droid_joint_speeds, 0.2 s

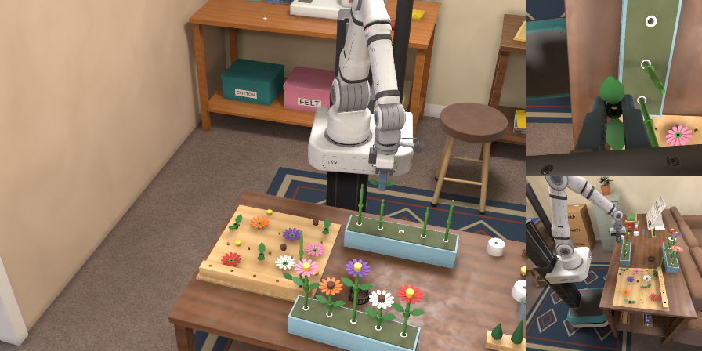R joints -18 12 124 0 44 -71, 441 122 188, -1 -1 -100, 100 -2 -1, 14. Torso joints 521. Base. Camera 1943 80 1279, -80 -16 -58, -18 98 -3

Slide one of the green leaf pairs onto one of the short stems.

[-0.43, 0.16, -0.50, -0.02, 0.31, 0.62, 0.92, 0.000, 0.000, 0.000, 0.00]
